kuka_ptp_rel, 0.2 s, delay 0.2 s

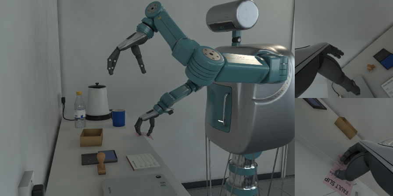R joints -24 64 -4 128 10 -44 58, 382 -353 10, 18 1 -98, 98 -2 18, 30, tips 15 24 124, 21 69 125, 4 69 124. L joints 97 19 -53 93 54 -111 55, 546 99 383, 0 0 -100, -100 0 0, 96, tips 15 12 123, 21 -106 124, 4 -106 125. Torso joints 322. Camera 719 1109 454, -23 -96 -16, -97 24 0

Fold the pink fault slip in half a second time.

R: PTP_REL {A1 -3.07, A2 -9.67, A3 3.15, A4 -2.42, A5 -10.50, A6 9.69, A7 -0.05}
R: GRIP(30.6)
